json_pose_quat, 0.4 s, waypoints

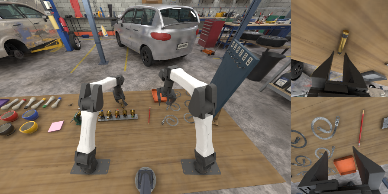R 404 -140 131, 5 4 -100, -1 100 4, 75. L 526 217 23, 28 13 -95, -43 90 -1, 31. Camera -77 0 651, 73 0 -68, 0 -100 0
{"right": {"position": [0.404, -0.140, 0.131], "rotation": [0.025, -0.005, 0.999, 0.020], "gripper": 0.075}, "left": {"position": [0.526, 0.217, 0.023], "rotation": [0.152, -0.221, 0.963, 0.032], "gripper": 0.031}}

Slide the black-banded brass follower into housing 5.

{"right": {"rotation": [0.025, -0.004, 0.999, 0.019]}, "left": {"position": [0.525, 0.218, 0.013], "rotation": [0.152, -0.223, 0.962, 0.034], "gripper": 0.028}}
